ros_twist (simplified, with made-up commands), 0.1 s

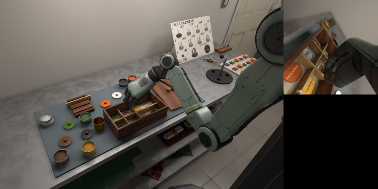R 500 -157 93, 33 -13 -94, 55 83 8, 12, tips 19 40 148, 31 72 150, 8 72 150, -13 49 80. Base. Camera 255 468 704, 24 -73 -64, -94 -35 5

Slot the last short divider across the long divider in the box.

twist: {linear: {x: -0.003, y: 0.002, z: 0.063}, angular: {x: 0.00, y: 0.00, z: 0.00}}
gripper: {position: 0.013}
thumb: {thumb_x: 0.000, thumb_y: 0.000, thumb_z: 0.000}
index: {index_x: 0.000, index_y: 0.000, index_z: 0.000}
middle: {middle_x: 0.000, middle_y: 0.000, middle_z: 0.000}
ring: {ring_x: 0.000, ring_y: 0.000, ring_z: 0.000}
cmd_vel: {linear: {x: 0.000, y: 0.000}, angular: {z: 0.00}}
